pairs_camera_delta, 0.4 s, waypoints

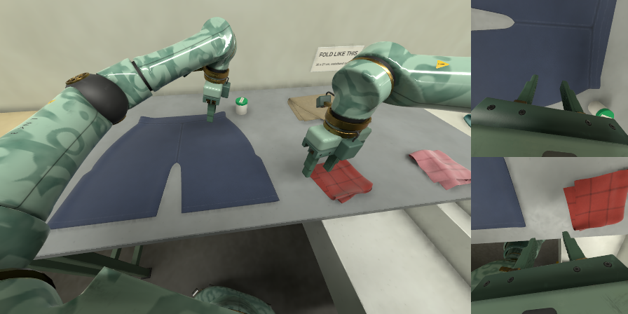R 203 29 386, 1 70 71, 96 -21 19, 51. L -82 -148 537, -21 61 76, 6 -77 64, 45. Base. Head 14 49. Camera 1276, 0 -66 -75

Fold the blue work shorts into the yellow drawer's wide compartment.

R: position x=-36 y=+3 z=+8 rotation rx=-1.5 ry=+1.9 rz=+2.0 | L: position x=+10 y=-34 z=+47 rotation rx=+0.0 ry=+7.2 rz=+16.4 grip=+4 | base forward=+0 left=+0 turn_left=+0.0 | head pan=-0.1 tilt=+0.0
